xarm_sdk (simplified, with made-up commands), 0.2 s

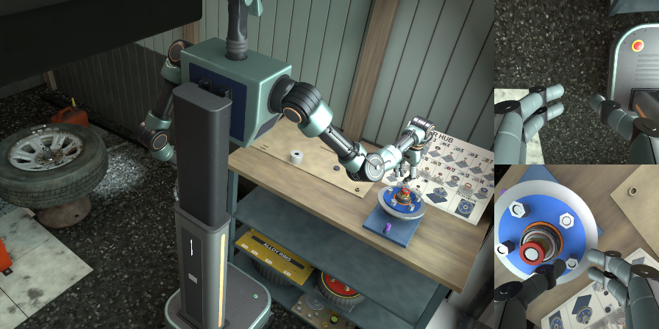R 508 -511 1026, 0 0 -100, 64 77 0, 23, tips 0 -21 145, 12 19 146, -12 20 147. L 104 330 659, -2 12 -99, -8 -99 -12, 30, tips 0 24 145, 12 -23 147, -12 -23 147. Base. Camera -889 -731 2028, 64 45 -62, 61 -79 6
right.set_servo_cartesian([508.4, -511.1, 1026.0, -179.9, 0.1, 140.6])
right.set_gripper_position(157)
right.move_thumb(0.0, -20.8, 145.4)
right.move_index(11.5, 19.5, 146.3)
right.move_middle(-11.5, 19.7, 146.5)
left.set_servo_cartesian([104.3, 330.2, 659.3, -173.1, 1.6, -4.6])
left.set_gripper_position(199)
left.move_thumb(0.0, 24.0, 145.4)
left.move_index(11.5, -22.7, 146.7)
left.move_middle(-11.5, -22.7, 146.7)
base.move(0.0, 0.0, 0.0)

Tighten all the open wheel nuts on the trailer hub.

right.set_servo_cartesian([499.8, -501.8, 1026.9, -179.8, 0.0, 123.0])
right.set_gripper_position(158)
right.move_thumb(0.0, -20.9, 145.3)
right.move_index(11.5, 19.6, 146.3)
right.move_middle(-11.5, 19.6, 146.5)
left.set_gripper_position(200)
left.move_thumb(0.0, 24.3, 145.5)
left.move_index(11.5, -23.0, 146.8)
left.move_middle(-11.5, -23.0, 146.8)
